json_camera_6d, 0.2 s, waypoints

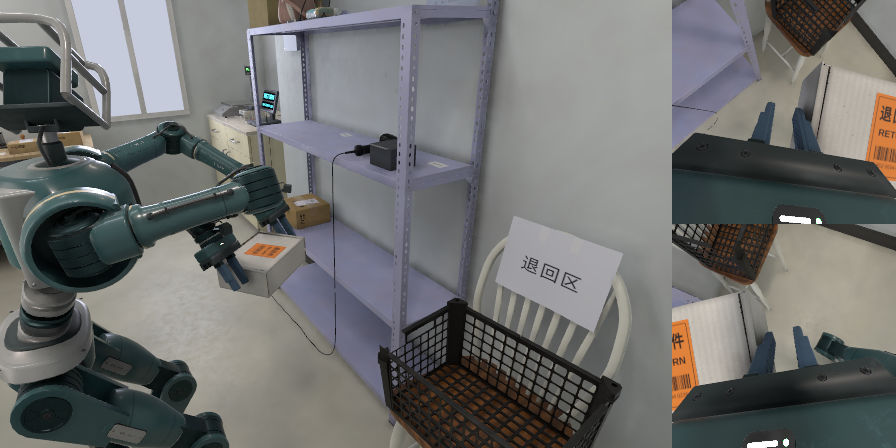R -246 149 1045, 52 85 11, -39 36 -85, 26. L -144 43 1275, 53 84 14, -38 38 -84, 26. Base. Camera 1406, -3 -92 -40
{"right": {"position": [-0.246, 0.149, 1.045], "rotation": [0.760, -0.397, -0.515, -0.390, 0.355, -0.850], "gripper": 0.026}, "left": {"position": [-0.144, 0.043, 1.275], "rotation": [0.759, -0.391, -0.521, -0.383, 0.379, -0.842], "gripper": 0.026}, "base": [0.000, 0.000, 0.000]}

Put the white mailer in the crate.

{"right": {"position": [-0.244, 0.145, 1.049], "rotation": [0.758, -0.392, -0.521, -0.391, 0.367, -0.844], "gripper": 0.030}, "left": {"position": [-0.146, 0.046, 1.268], "rotation": [0.757, -0.392, -0.523, -0.390, 0.372, -0.842], "gripper": 0.030}, "base": [0.002, -0.002, 0.000]}
